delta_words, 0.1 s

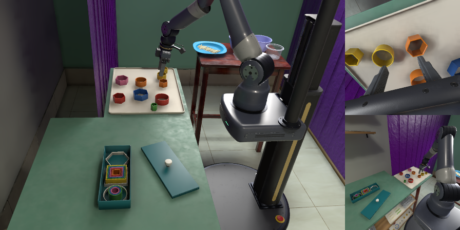R -20 683 1418, -17 99 -2, 10 0 -100, 64. Base. Camera 754, 3 56 83, 100 -6 0

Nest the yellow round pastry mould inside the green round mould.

R right 5 down 8 away 34 tipaway 0 B500500500
